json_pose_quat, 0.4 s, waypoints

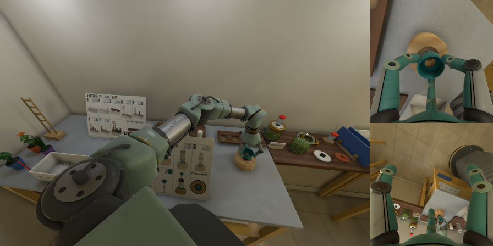R 447 -444 343, 0 0 -100, -53 85 0, 142, tips 0 -82 147, 71 41 147, -71 41 147. L 639 121 93, 1 -18 -98, 12 -98 18, 50, tips 0 32 146, 30 -17 146, -28 -17 146. Base. Head 44 40. Camera 90 58 673, 54 54 -64, 70 -71 0
{"right": {"position": [0.447, -0.444, 0.343], "rotation": [0.001, -0.278, 0.961, -0.001], "gripper": 0.142, "thumb": [0.000, -0.082, 0.147], "index": [0.071, 0.041, 0.147], "middle": [-0.071, 0.041, 0.147]}, "left": {"position": [0.639, 0.121, 0.093], "rotation": [0.093, 0.994, 0.059, 0.001], "gripper": 0.050, "thumb": [0.000, 0.032, 0.146], "index": [0.030, -0.017, 0.146], "middle": [-0.028, -0.017, 0.146]}, "base": [0.000, 0.000, 0.000], "head": [0.776, 0.697]}

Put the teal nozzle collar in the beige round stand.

{"right": {"position": [0.447, -0.443, 0.344], "rotation": [0.001, -0.278, 0.961, -0.002]}, "left": {"position": [0.639, 0.121, 0.089], "rotation": [0.096, 0.994, 0.059, 0.006], "gripper": 0.035, "thumb": [0.000, 0.017, 0.141], "index": [0.009, -0.005, 0.138], "middle": [-0.009, -0.006, 0.139]}}
